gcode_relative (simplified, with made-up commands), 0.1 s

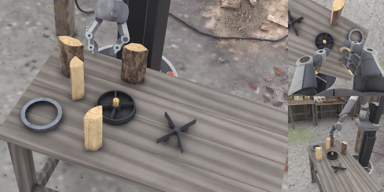R 537 254 266, 41 12 -90, 57 -81 15, 38, tips 0 -31 176, 30 29 178, 0 30 178, -30 29 178. Camera 1458 969 1369, -57 -33 -75, -58 81 8

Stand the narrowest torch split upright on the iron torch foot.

G91 G1 X4.5 Y-20.8 Z-8.6 A-1.0 B0.3 C-3.2 S37.8
